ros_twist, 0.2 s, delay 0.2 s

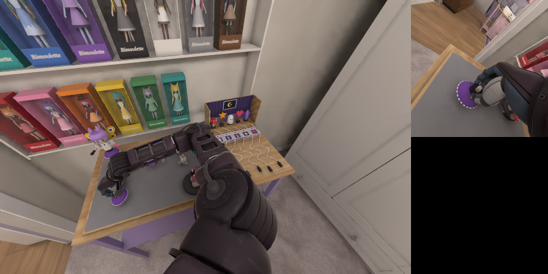R 508 -189 879, 0 0 -100, 90 45 0, 19, tips 13 24 104, 19 56 105, 5 55 104, -8 34 49, -18 33 44. Base. Head -68 43. Camera 83 -111 1423, 27 -66 -70, -93 -38 -1

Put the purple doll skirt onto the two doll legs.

twist: {linear: {x: -0.115, y: -0.095, z: 0.061}, angular: {x: -0.02, y: -0.01, z: 0.14}}
gripper: {position: 0.004}
thumb: {thumb_x: 0.000, thumb_y: 0.000, thumb_z: 0.000}
index: {index_x: 0.000, index_y: 0.000, index_z: 0.000}
middle: {middle_x: 0.000, middle_y: 0.000, middle_z: 0.000}
ring: {ring_x: 0.000, ring_y: 0.000, ring_z: 0.000}
little: {little_x: 0.000, little_y: 0.000, little_z: 0.000}
cmd_vel: {linear: {x: 0.000, y: 0.000}, angular: {z: 0.00}}
head: {pan: 0.00, tilt: 0.00}
